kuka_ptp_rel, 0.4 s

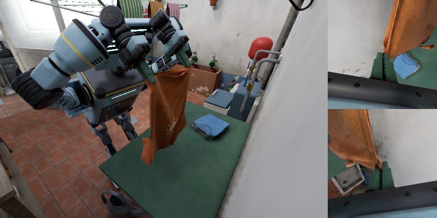R joints 160 27 -72 87 -97 99 -37, 567 -127 1232, 70 8 -71, 70 8 71, 3. L joints 163 21 -74 88 -99 108 -21, 538 103 1233, 71 8 -70, -70 -7 -71, 3. Torso joints 281. Base. Camera 890 -416 1409, -57 62 -55, 72 69 3

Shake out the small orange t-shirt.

R: PTP_REL {A1 1.01, A2 -0.92, A3 0.26, A4 -2.25, A5 0.28, A6 0.61, A7 -1.21}
R: GRIP(5.0)
L: PTP_REL {A1 0.99, A2 -0.75, A3 0.25, A4 -2.23, A5 0.19, A6 0.42, A7 -1.40}
L: GRIP(5.6)
